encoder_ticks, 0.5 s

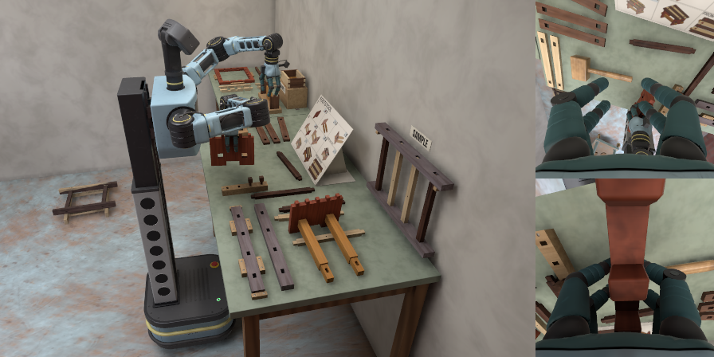R joints 94 -12 -102 98 -88 77 -153, 266 139 126, 0 0 -100, 13 99 0, 11, tips 18 -13 129, 19 14 130, -19 14 130, -19 -13 130. L joints 120 48 -98 96 -72 108 -25, 459 241 352, -3 12 -99, 28 -95 -12, 42, tips 19 29 131, 19 -29 131, -19 -29 131, -19 29 131. Torso joints 715. Base. Camera 115 -1537 1010, 16 83 -53, 98 -19 0
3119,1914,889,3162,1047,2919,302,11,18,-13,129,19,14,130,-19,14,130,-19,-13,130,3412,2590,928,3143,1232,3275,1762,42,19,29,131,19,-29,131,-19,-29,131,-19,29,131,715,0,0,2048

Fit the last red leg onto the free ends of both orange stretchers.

3179,1930,982,3171,1117,2994,294,0,18,13,114,19,-24,102,-19,-24,102,-19,25,102,3412,2590,928,3143,1232,3275,1762,42,19,29,131,19,-29,131,-19,-29,131,-19,29,131,715,0,0,2048
